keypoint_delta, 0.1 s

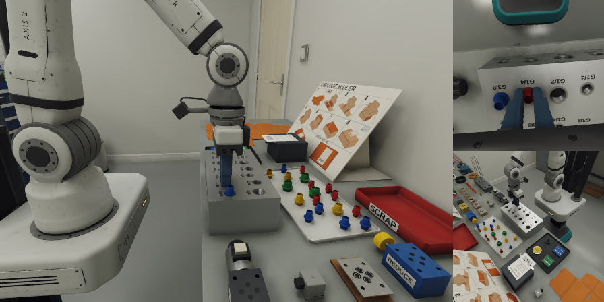R 0 220 432, -1 100 0, -12 0 99, 11. Base. Camera 1114, 0 34 94, 100 -1 0

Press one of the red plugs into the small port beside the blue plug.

R500501500501500490499500510
